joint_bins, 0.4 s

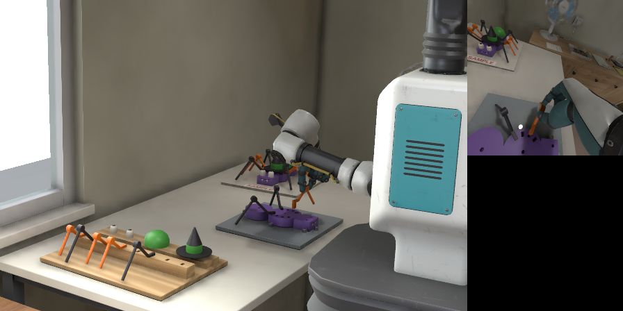R joints 26 41 69 -4 -89 98, 446 -660 97, 24 -12 -96, -34 -94 3, 3, tips 16 35 124, 16 61 125, 7 45 63, -10 43 56, -22 42 51. Torso joints 400. Base. Camera -240 1175 663, 43 -87 -24, -89 -45 3

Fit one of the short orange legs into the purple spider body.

131 127 123 131 127 127 0 128 128 128 128 128 128 128 128 128 128 128 128 128 128 128 128 128 128 128
